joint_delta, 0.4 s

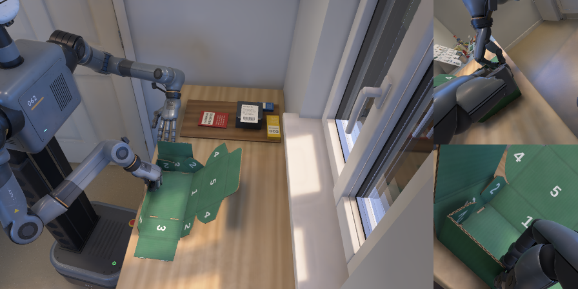R joints 12 25 -60 119 -3 -83 55, 403 3 878, -11 -2 -99, 97 23 -11, 0, tips 16 35 124, 24 49 124, 6 48 122, -13 46 120. L joints -13 46 1 124 85 -81 -61, 387 254 918, 2 -11 -99, -15 98 -11, 42, tips 65 -91 69, 34 -146 93, 6 -154 101, -22 -144 97. Torso joints 740. Base. Camera 818 -641 1896, -16 65 -74, 97 24 0

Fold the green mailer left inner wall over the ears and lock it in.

R501500500486503509499500t504531486i498483493m500497498r500498499 L456512592398571478386498t500500500i500503504m500501502r500500499 B500500500
